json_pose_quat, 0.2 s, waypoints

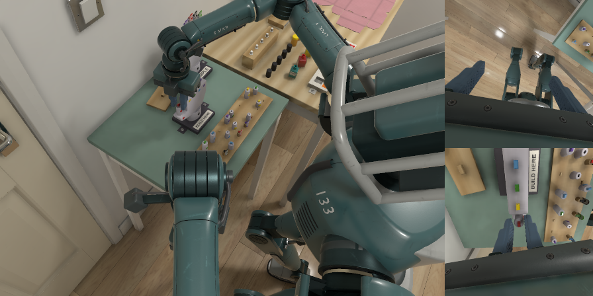R 489 -243 137, 0 0 -100, -99 13 0, 20. L 317 156 310, 0 0 -100, 0 -100 0, 110. Base. Camera 259 336 877, 9 -53 -84, -97 -25 5
{"right": {"position": [0.489, -0.243, 0.137], "rotation": [0.001, -0.660, 0.751, -0.001], "gripper": 0.020}, "left": {"position": [0.317, 0.156, 0.310], "rotation": [0.001, 1.000, 0.000, 0.000], "gripper": 0.110}, "base": [0.000, 0.000, 0.000]}

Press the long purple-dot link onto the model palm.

{"right": {"position": [0.489, -0.243, 0.147], "rotation": [0.001, -0.661, 0.750, -0.001]}, "left": {"position": [0.316, 0.156, 0.310]}}
